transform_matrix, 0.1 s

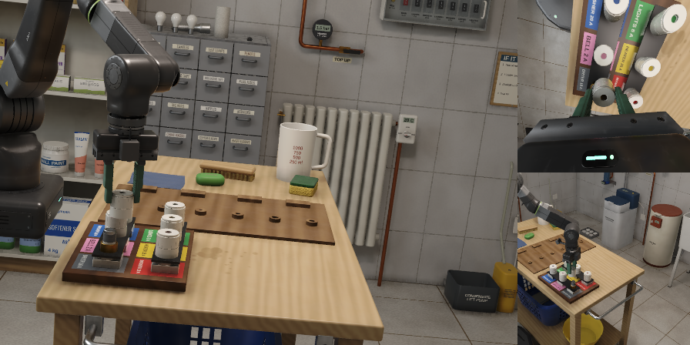R 363 -420 994, 1 1 -100, 95 31 1, 41. Base. Camera 502 -1957 1447, 7 97 -24, 99 -4 10
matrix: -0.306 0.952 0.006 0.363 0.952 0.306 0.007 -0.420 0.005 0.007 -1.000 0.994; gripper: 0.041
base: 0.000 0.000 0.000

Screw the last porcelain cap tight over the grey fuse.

matrix: -0.380 0.925 0.006 0.349 0.925 0.380 0.000 -0.446 -0.002 0.005 -1.000 0.978; gripper: 0.030
